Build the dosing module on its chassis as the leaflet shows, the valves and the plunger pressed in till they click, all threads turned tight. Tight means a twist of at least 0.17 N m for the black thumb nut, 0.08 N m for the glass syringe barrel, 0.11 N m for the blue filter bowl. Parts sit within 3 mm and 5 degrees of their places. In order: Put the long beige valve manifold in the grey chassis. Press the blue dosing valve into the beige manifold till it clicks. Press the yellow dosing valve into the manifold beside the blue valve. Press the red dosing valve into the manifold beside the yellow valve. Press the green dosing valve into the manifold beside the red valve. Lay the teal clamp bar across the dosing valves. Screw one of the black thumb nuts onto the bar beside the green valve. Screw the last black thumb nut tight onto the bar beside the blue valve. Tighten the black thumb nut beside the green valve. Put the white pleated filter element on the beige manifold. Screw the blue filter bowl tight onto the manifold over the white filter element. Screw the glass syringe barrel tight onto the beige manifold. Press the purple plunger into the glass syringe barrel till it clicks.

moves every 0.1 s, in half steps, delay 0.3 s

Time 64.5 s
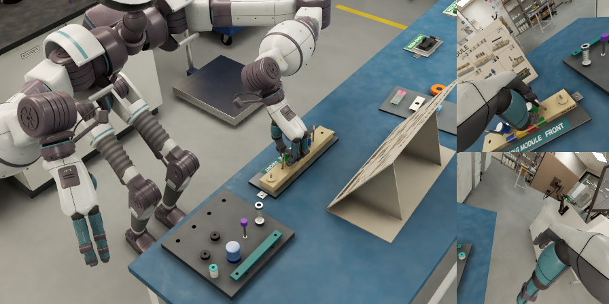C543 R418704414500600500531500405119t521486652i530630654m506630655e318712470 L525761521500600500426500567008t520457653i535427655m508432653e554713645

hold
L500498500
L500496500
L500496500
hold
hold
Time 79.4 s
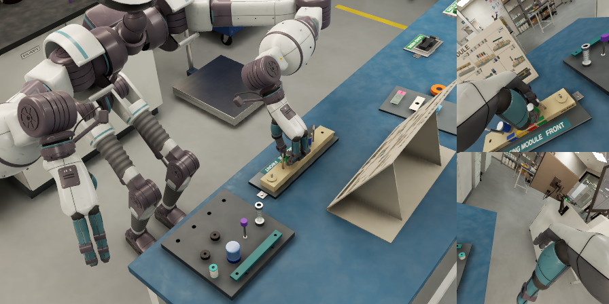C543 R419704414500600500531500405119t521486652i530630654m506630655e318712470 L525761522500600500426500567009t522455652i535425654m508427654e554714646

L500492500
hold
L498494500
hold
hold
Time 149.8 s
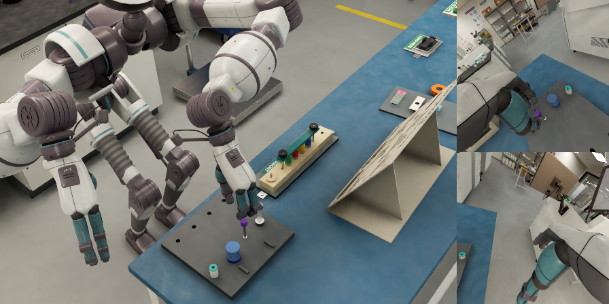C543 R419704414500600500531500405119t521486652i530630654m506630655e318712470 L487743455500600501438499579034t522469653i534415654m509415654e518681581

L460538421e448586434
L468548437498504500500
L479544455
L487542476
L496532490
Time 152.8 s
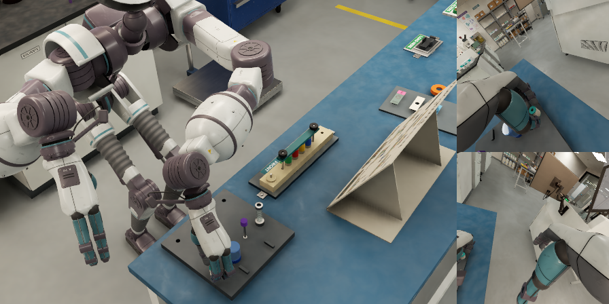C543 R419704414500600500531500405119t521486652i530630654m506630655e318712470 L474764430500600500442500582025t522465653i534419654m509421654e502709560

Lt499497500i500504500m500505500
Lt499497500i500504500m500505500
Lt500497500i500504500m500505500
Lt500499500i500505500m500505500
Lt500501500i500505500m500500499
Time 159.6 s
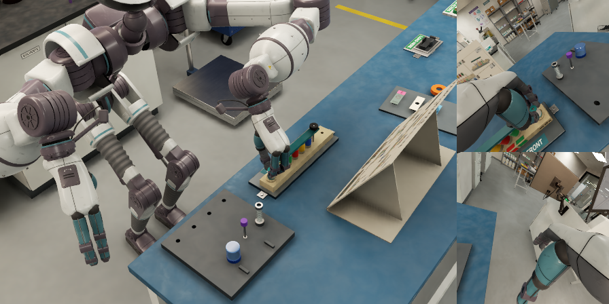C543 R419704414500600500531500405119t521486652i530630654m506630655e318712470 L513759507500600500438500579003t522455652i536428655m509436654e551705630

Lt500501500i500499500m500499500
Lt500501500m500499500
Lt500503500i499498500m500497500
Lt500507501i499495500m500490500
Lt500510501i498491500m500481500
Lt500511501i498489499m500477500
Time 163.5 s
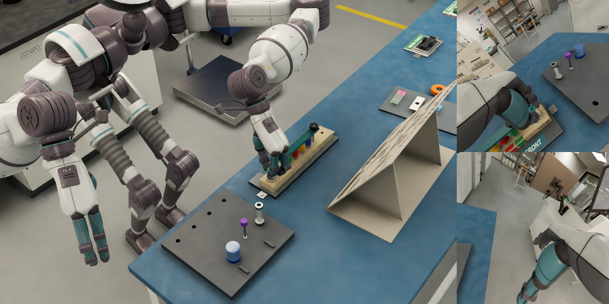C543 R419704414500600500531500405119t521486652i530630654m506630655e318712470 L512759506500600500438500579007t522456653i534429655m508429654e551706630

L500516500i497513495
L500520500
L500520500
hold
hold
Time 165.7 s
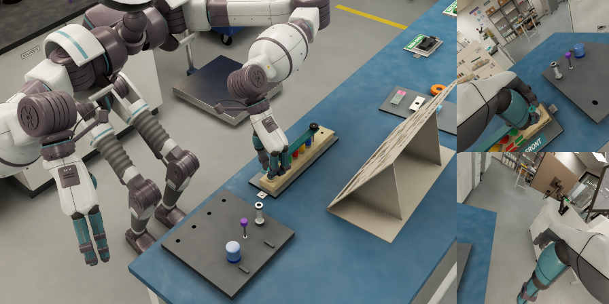C543 R419704414500600500531500405119t521486652i530630654m506630655e318712470 L512759507500600500438500579011t522458653i534426654m509426654e551705630

Li499489499m500488499
Lt500505500i500494500m500495500
Li500499500
hold
hold
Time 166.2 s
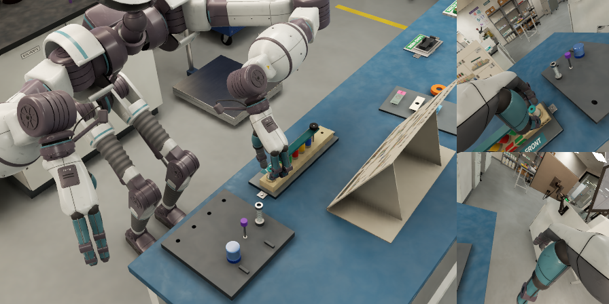C543 R419704414500600500531500405119t521486652i530630654m506630655e318712470 L512759507500600500438500579033t521468653i533414654m509413654e551705630

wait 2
L500486500t500504500i500496500m500497500
L500470498t500508500i500493500m500493500
L496460490
L489460476
L479466451500498500500
L470476429500496500500e474482425
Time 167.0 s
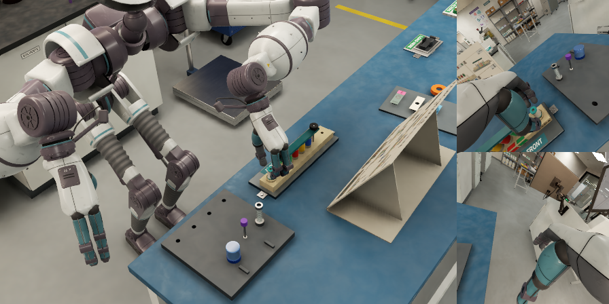C543 R419704414500600500531500405119t521486652i530630654m506630655e318712470 L511754506500600500438500579045t521474653i534409654m509409654e550703629

L465486409502494500500e463482403
L459490397500494500500e455486395
L457496393500494500500e449494392
L457498393498494500500e445494398
L457498393498494498500e439494400
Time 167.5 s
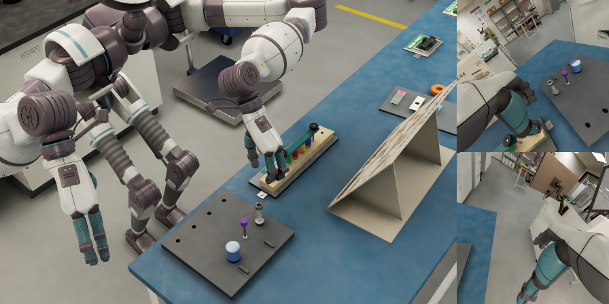C543 R419704414500600500531500405119t521486652i530630654m506630655e318712470 L504748487500600501435499576048t521476653i534408654m509408654e542699609

L457502395498494498500e433500400
L457508395498494498500e429504404
L459510397498494500500e427508410
L463516409498494500500e432512424
L470520423
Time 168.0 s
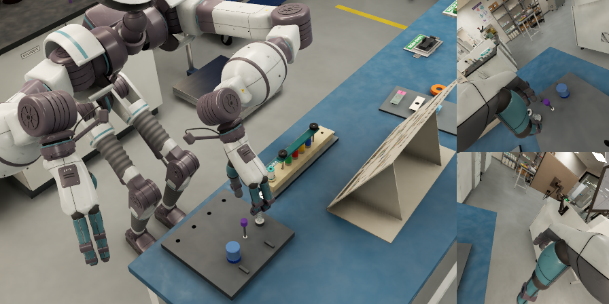C543 R419704414500600500531500405119t521486652i530630654m506630655e318711470 L493748460500600501431499573048t521476653i534408654m509408654e526698584

L480524445
L489526468498498498500
L496522486
L498514496
L500508500498500500500
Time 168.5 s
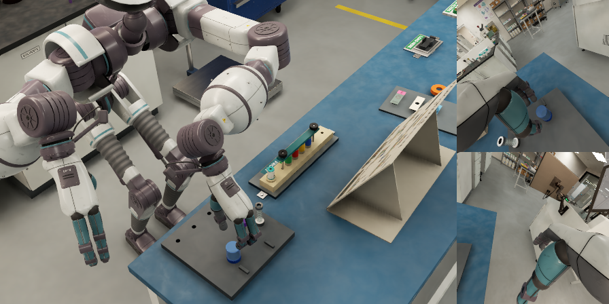C543 R419704414500600500531500405119t521486652i530630654m506630655e318712470 L486753443500600501429499571048t521476653i534408654m509408654e512702569

L500502500
hold
hold
hold
L500516500
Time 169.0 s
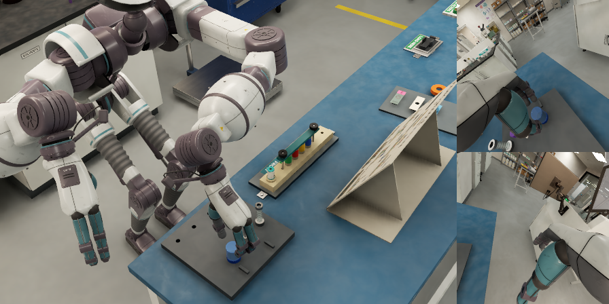C543 R419704414500600500531500405119t521486652i530630654m506630655e318712470 L486755442500600500429500570048t521476653i534408654m509408654e512703568

L500530500
L500536500e502516500
L500528498t500498500i500501500m500502500e500506500
L500518500t500494500i500504500m500505500e500502500
L498512500e500506500
L500506500i500504500m500505500
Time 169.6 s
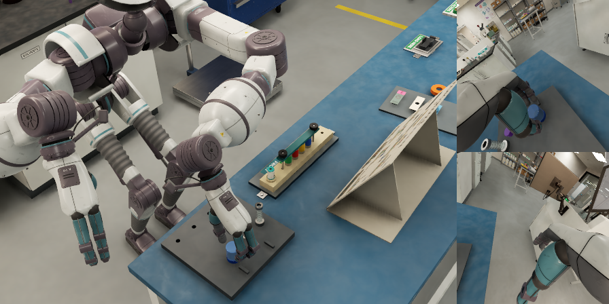C543 R419704414500600500531500405119t521486652i530630654m506630655e318712470 L486761442500600500429500570047t521476653i534408654m509408654e512706568

Lt500497500i500504500m500505500
Lt500497500i500504500m500505500
Lt500497500i500504500m500505500
Lt500497500i500504500m500505500
Lt500501500i500504500m499500500
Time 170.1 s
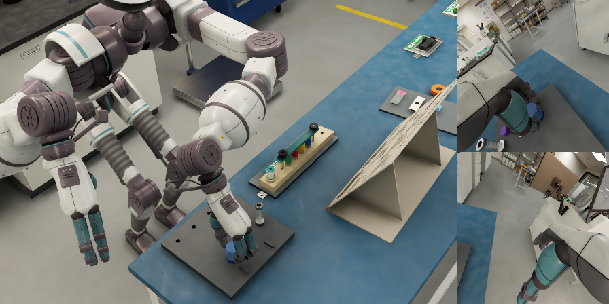C543 R419704414500600500531500405119t521486652i530630654m506630655e318712470 L486763442500600500429500570034t522469653i534415654m509416655e512706568

Li500504500m500499499
Li500504500
Lt500499500i500499500m500501500
Lt500495500i499500500m500503500
L500498500t501493499i499501500
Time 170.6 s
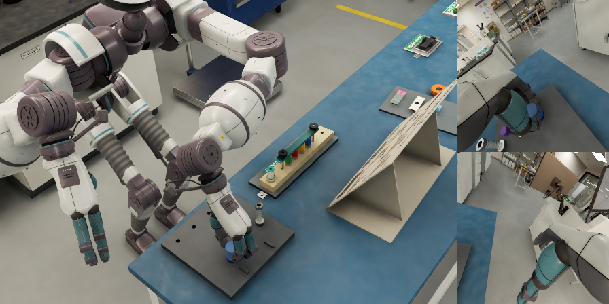C543 R419704414500600500531500405119t521486652i530630654m506630655e318712470 L486763442500600500429500570031t521470653i534420655m509417654e512706568

L500488502i500502499
L502472502t500494499i500504499m500504499
L504448510500498500500t500493499
L507432520500494500500i499504499m500505498
L515424538500488500500t500491498i499505499e517454523
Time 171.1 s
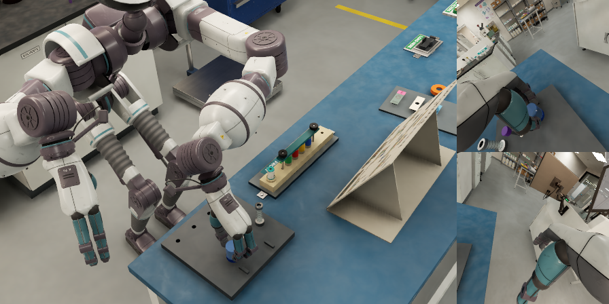C543 R419704414500600500531500405119t521486652i530630654m506630655e318712470 L486759442500600500429500570029t522468653i534420654m509418655e512705568

L524428555500484500500m500505498e529450537
L532436571500480500500t501490498e537454545
L537450585502476500500t501489498i500505499m499506499e543468549
L539462593502474500500t501488497i499506498m499506498e544474555
L541474597502472500500e546478561
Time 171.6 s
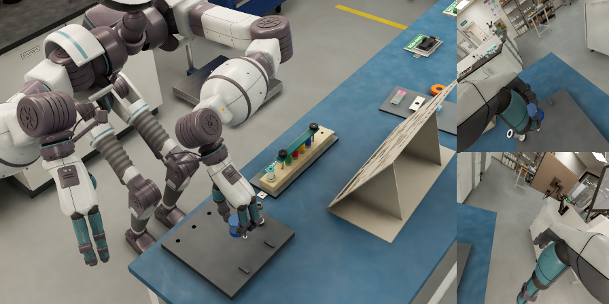C543 R419705414500600500531500405119t521486652i530630654m506630655e318712470 L490743453500600499422501562028t521468653i533420654m509419654e518695576

L541484597504472500500e544484561
L543490597504472500500i499505499m500506498e542488561
L543496597504472500500e540492561
L541500599504472500500e536474567
L539510597504472500500e530464567
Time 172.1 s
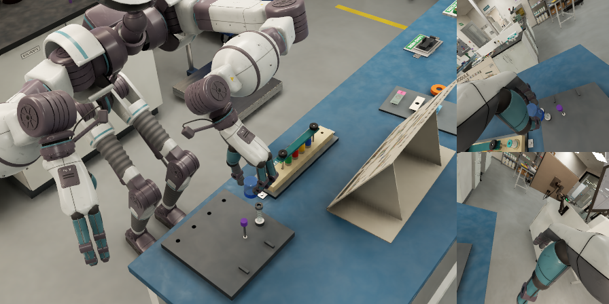C543 R419704414500600500531500405119t521486652i530630654m506630655e318712470 L500737477500600499409501542027t521468653i533421654m509419654e530690591

L537514591502474500500e524456567
L532530577502478500500e518462559
L526536559502482500500e513482538
L517538537504488500500e511502522
L509536518
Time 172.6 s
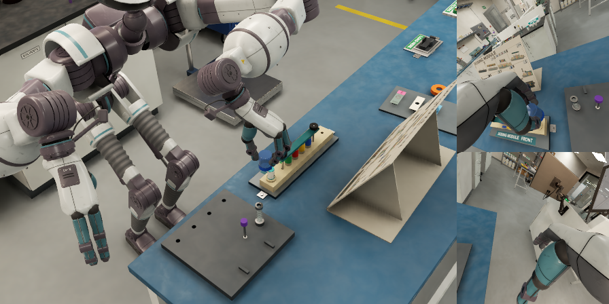C543 R419704414500600500531500405119t521486652i530630654m506630655e318712470 L510739501500600499402501520027t521467653i533420654m509419654e538682608

L502526506502498500500
L500516502
hold
hold
hold
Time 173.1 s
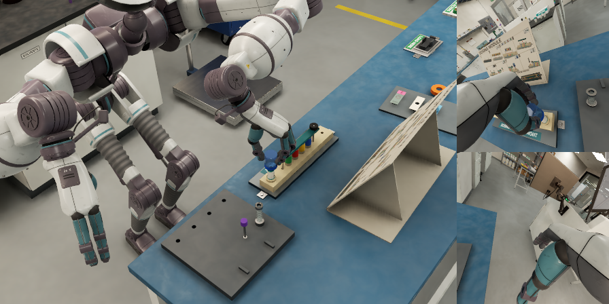C543 R419704414500600500531500405119t521486652i530630654m506630655e318712470 L512747506500600500401500515027t521467653i533420654m509419654e540684611

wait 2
L500510498
L500522496
L500534498
L500536498
L500534500e502510498
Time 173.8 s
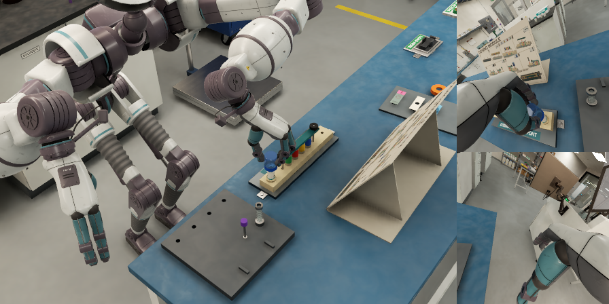C543 R419704414500600500531500405119t521486652i530630654m506630655e318712470 L512749506500600500401500514027t521467653i533420654m509419654e540686610

L500530500
L500520500
L500516500
L500508500
L500506500
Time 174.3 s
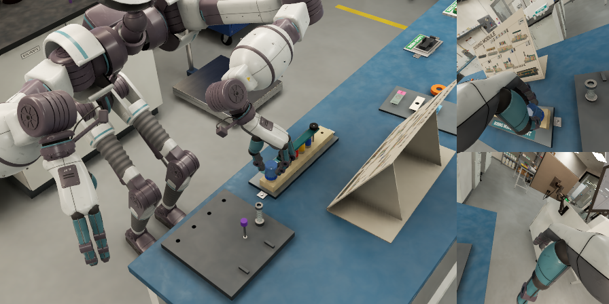C543 R419704414500600500531500405119t521486652i530630654m506630655e318712470 L512757505500600500401500515027t521467653i533420654m509419654e540689609

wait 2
L502504500
L502504500500506500500
L502506500500540502500
L502504500500578502500e532506575
L502504500498602502500
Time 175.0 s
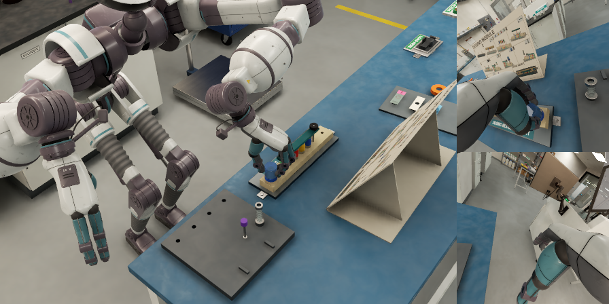C543 R419704414500600500531500405119t521486652i530630654m506630655e318712470 L513758505501600500401501516027t521468653i533421654m509419654e541690610

L500504500498606500500e537522599
L502504500496600502500
L500504500496596502500e522512581
L502502500498588502500
L502502500498580502500e511514544
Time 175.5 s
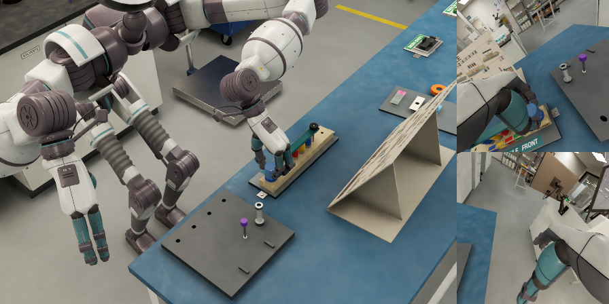C543 R419704414500600500531500405119t521486652i530630654m506630655e318712470 L512758506501600501436500576027t521468653i533421654m509420654e549693630

L502502498498572504500
L502496498498550502500
L502490498498522502500
L500490498
hold
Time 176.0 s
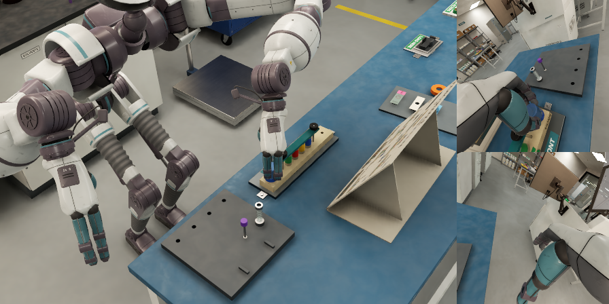C543 R419704414500600500531500405119t521486652i530630654m506630655e318711470 L512758506501600501501499600027t522468653i533421654m509420654e551697639

hold
L500488498t499489498i500504499m500504499
L502484498t499495499i500502499m500502499
L506484494500492500500t500501500i499500500m500500499
L510482490500484500500i500499500m500499500e496480496
L506470494500478500500i500499500e494468498
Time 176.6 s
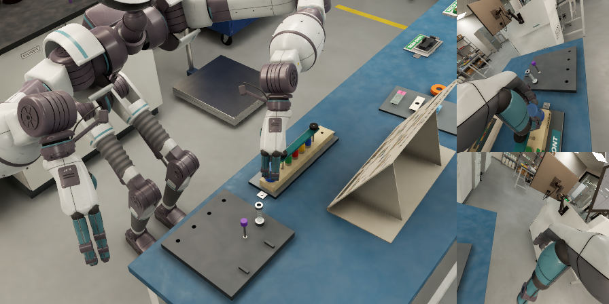C543 R419704414500600500531500405119t521486652i530630654m506630655e318711470 L512758506500600500505500600028t522468653i534421655m509420655e552698640

L504460496500476500500t500498499i500498500m500498500
L531468473500476498500t500499499i500497500m500497500
L560492448500478498500t500504500i500493500m500492500e491494460
L549524453500478500500t499508500i500490500m500490500e493504462
L517540474500476500500t499505500m500492500
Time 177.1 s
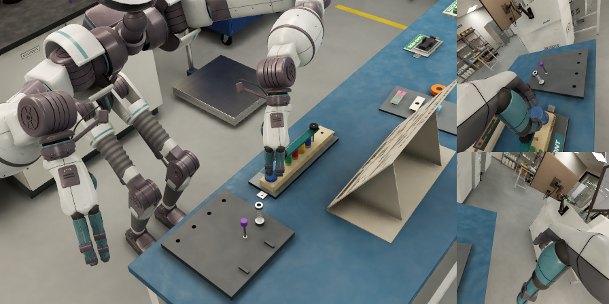C543 R419704414500600500531500405119t521486652i530630654m506630655e318712470 L514751504499600500489500599032t522471653i533419654m509419654e550692638

L485532478500476498500i500495500
L465510469500478498500
L453500479500478500500t503500501
L446502500500476500500t507503501e489480476
L457502531500476498500t507508502e496478502
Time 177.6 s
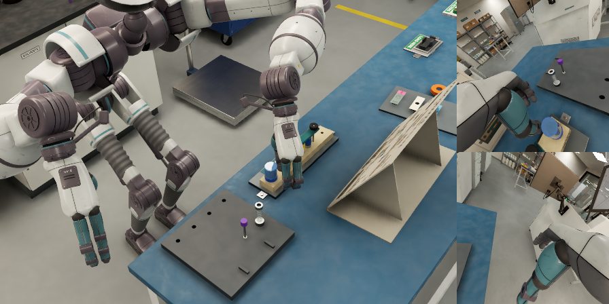C543 R419704414500600500531500405119t521486652i530630654m506630655e318712469 L521756495500600500469500595047t517475652i533408655m509408654e548692628

L476504553500476498500t505512502e503486522
L514504560500476500500t501512502e509490540
L538502553502478500500t497509501
L539482539502478500500t494505500
L529466521502478500500t493499499
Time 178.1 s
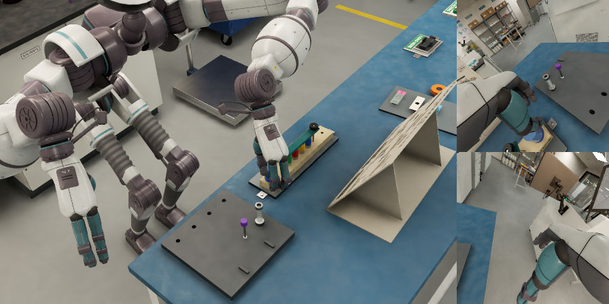C543 R418704414500600500531500405119t521486652i530630654m506630655e318712470 L512756500500600499449501586049t528477654i533408655m509408654e547688628

L542472487502478500500t495497499
L561494460502478500500t498495499e491498466
L549524463500476500500e491504462
L517538480500476498500
L483532481500478498500
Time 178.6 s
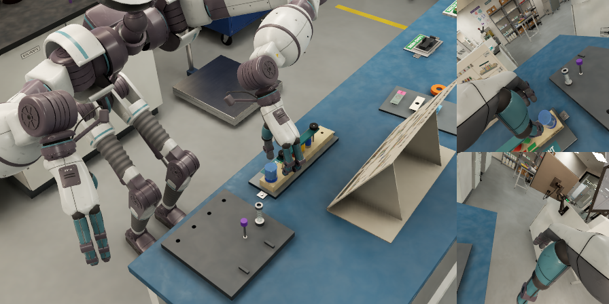C543 R419704414500600500531500405119t521486652i530630654m506630655e318712470 L522751503500600500434500576052t521481653i533408655m509408654e547686630

L463512473500478498500t500499500
L449504482500478498500
L442504502502478498500t504505501e481482461
L455504533502478500500t503511502
L476504555500476500500t499513502
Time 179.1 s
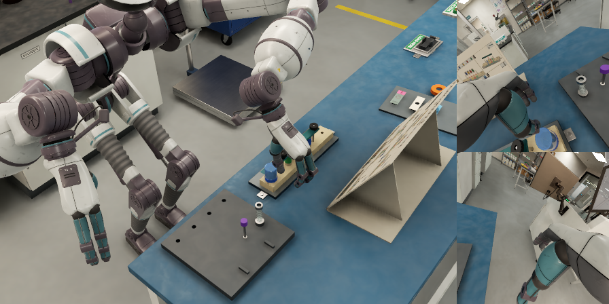C543 R419704414500600500531500405119t521486652i530630654m506630655e318712470 L522756496500600499419500559039t520467652i533408655m509408654e544687618

L510504562500476500500t496511501
L534504555502480500500t493507501e511492536
L533502541502488500500t493500500e509496530
L513502524502492498500t494498499i500501500m500501500e505496518
L488504506502484498500t499496499e493498480
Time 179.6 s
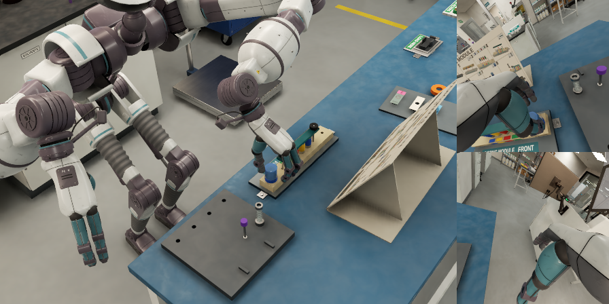C543 R418704414500600500531500405119t521486652i530630654m506630655e318712470 L518757506500600499409500542058t526487654i533408655m509408654e544684621

L468508489502472500500t501492499i500504500m500504500e481494451
L461510479502466500500t501497500i500501500m500501500
L463512481502466500500t501496500i500504500m500504500
L476508487500478500500t500495500i500505500m500505500
hold
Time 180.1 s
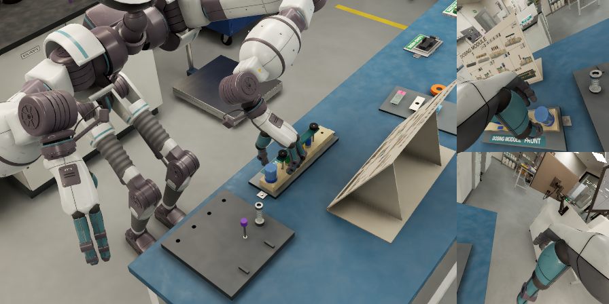C543 R419704414500600500531500405119t521486652i530630654m506630655e318712470 L516758508500600499404500527049t521479653i533410655m509410654e541684615

Lt500495500i500505500m500505500
L500500502502504500500t500495500i500505500m500505500
L500500500502516500500i500505500m500505500
L500500498500532500500t500495500i501500500m500505500
L500500500498556500500t500495500i500499500m500499500e522502553
